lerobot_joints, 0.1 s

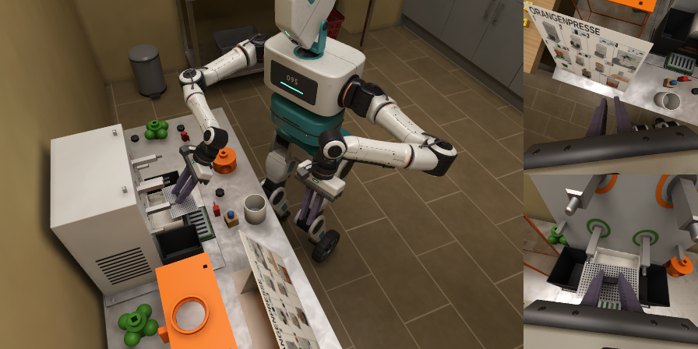R joints 84 13 -88 81 -134 90 90, 633 -79 227, 57 -23 -79, -37 -93 0, 33. L joints 101 69 -85 114 -91 93 45, 459 328 316, 26 1 -97, 1 -100 -1, 17. Torso joints 364. Base. Camera 987 642 1190, -48 -45 -75, -68 73 0
{"right_j1.pos": 83.8, "right_j2.pos": 12.7, "right_j3.pos": -88.0, "right_j4.pos": 80.6, "right_j5.pos": -133.8, "right_j6.pos": 89.6, "right_j7.pos": 89.8, "right_grip.pos": 26, "left_j1.pos": 101.4, "left_j2.pos": 69.1, "left_j3.pos": -84.5, "left_j4.pos": 114.0, "left_j5.pos": -90.6, "left_j6.pos": 92.8, "left_j7.pos": 45.1, "left_grip.pos": 13, "t1.pos": 363.6, "forward.pos": 0.0, "left.pos": 0.0, "turn_left.pos": 0.0}

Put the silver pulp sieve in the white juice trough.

{"right_j1.pos": 83.7, "right_j2.pos": 11.8, "right_j3.pos": -88.0, "right_j4.pos": 77.4, "right_j5.pos": -134.4, "right_j6.pos": 90.0, "right_j7.pos": 91.1, "right_grip.pos": 0, "left_j1.pos": 101.4, "left_j2.pos": 69.1, "left_j3.pos": -84.5, "left_j4.pos": 114.0, "left_j5.pos": -90.6, "left_j6.pos": 92.8, "left_j7.pos": 45.0, "left_grip.pos": 13, "t1.pos": 363.7, "forward.pos": 0.0, "left.pos": 0.0, "turn_left.pos": 0.0}
